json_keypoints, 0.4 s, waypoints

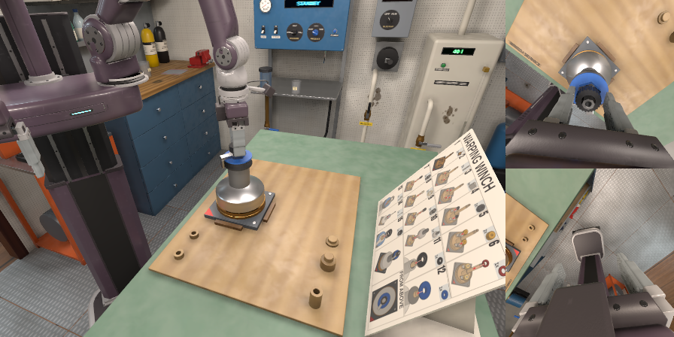R 344 -67 292, 0 0 -100, 0 -100 0, 94. L 329 391 214, 0 0 -100, 94 -33 0, 51. Base. Camera 910 112 548, -74 41 -53, 50 87 -3
{"right": {"points": [344.8, -66.8, 411.7, 344.4, -10.0, 291.6, 344.4, -124.0, 291.8]}, "left": {"points": [328.6, 390.6, 333.5, 362.3, 379.3, 213.6, 295.4, 402.6, 213.5]}, "base": [0.0, 0.0, 0.000]}

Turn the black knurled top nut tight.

{"right": {"points": [343.9, -67.2, 412.1, 343.7, -10.3, 292.0, 343.8, -124.3, 292.1]}, "left": {"points": [327.3, 391.0, 333.6, 355.3, 412.7, 213.6, 299.0, 369.7, 213.6]}}
